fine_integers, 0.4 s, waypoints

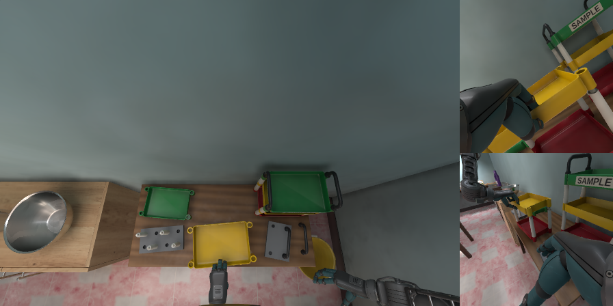R -22 -381 214, -50 36 -78, 69 71 -11, 96, tips 15 -12 123, 21 106 124, 4 106 125, -13 107 122. L 72 29 199, 46 1 -89, -89 -2 -46, 0, tips 15 -37 122, 23 -49 124, 6 -47 124, -10 -43 56. Base. Head 0 69. Camera 216 0 1079, 36 0 -93, 0 -100 0
-2187,-38107,21430,-9756,-22829,-1888,9600,1498,-1206,12306,2110,10569,12422,397,10636,12531,-1253,10673,12161,7160,2915,19938,-19738,19279,-4795,0,1544,-3699,12195,2262,-4877,12386,610,-4735,12425,-985,-4330,5569,0,0,0,8,12000

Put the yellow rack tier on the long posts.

-2213,-38090,21436,-9756,-22827,-1891,9600,1492,-1200,12307,2112,10562,12425,393,10631,12533,-1256,10666,12164,7210,2921,18993,-20093,19619,-4292,0,2145,-8199,9195,1589,-2285,10690,214,-1961,10129,-984,-4338,5572,2,0,2,-21,12000
